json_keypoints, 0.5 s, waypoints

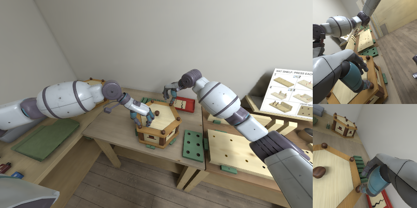R 750 47 199, 3 4 -100, 67 74 5, 30, tips 21 33 153, 34 83 154, 9 83 154. L 497 171 199, 1 -5 -100, -19 98 -5, 30, tips 21 -33 153, 34 -83 155, 9 -83 154. Base. Head 12 41. Camera 140 17 682, 73 15 -66, 21 -98 0
{"right": {"points": [745.8, 42.0, 318.8, 733.2, 28.6, 197.7, 766.5, 65.6, 200.3], "thumb": [21.3, 32.9, 153.1], "index": [33.6, 82.9, 154.1], "middle": [9.2, 83.4, 154.0]}, "left": {"points": [495.4, 176.4, 319.1, 492.5, 195.3, 198.0, 501.9, 146.1, 200.5], "thumb": [21.0, -32.7, 153.1], "index": [33.7, -83.5, 154.8], "middle": [8.7, -83.2, 154.2]}, "base": [0.0, 0.0, 0.000], "head": [0.207, 0.723]}

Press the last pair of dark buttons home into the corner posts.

{"right": {"points": [748.3, 44.0, 296.5, 735.9, 30.4, 175.3, 769.4, 67.7, 178.1], "thumb": [21.5, 32.9, 153.1], "index": [33.6, 82.9, 154.0], "middle": [9.2, 84.1, 154.1]}, "left": {"points": [497.6, 175.0, 297.1, 494.6, 194.2, 176.0, 504.2, 144.2, 178.5], "thumb": [21.1, -32.2, 153.2], "index": [33.6, -84.2, 154.8], "middle": [8.7, -83.0, 154.1]}, "base": [-0.1, 0.0, 0.000]}
